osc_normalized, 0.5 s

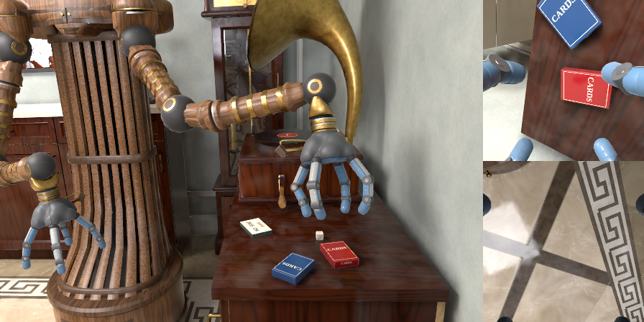R 485 74 630, 4 11 -99, 91 40 8, 195, tips 0 -110 179, 109 0 179, 0 109 179, -109 0 179. L 666 861 848, 35 9 -93, -48 -84 -26, 116, tips 0 68 179, 68 0 179, 0 -68 179, -67 0 179. Camera 1488 723 1197, -96 -8 -27, -7 100 -4

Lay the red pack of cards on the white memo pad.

[0.001, -0.005, -0.166, 0.000, 0.000, 0.000, -1.00, 0.000, 0.000, 0.000, 0.000, 0.000, 0.000, 0.000, 0.000, 0.000, 0.000, 0.000, 0.000, -0.001, 0.000, -0.164, 0.000, 0.000, 0.000, -0.19, 0.000, 0.000, 0.000, 0.000, 0.000, 0.000, 0.000, 0.000, 0.000, 0.000, 0.000, 0.000]
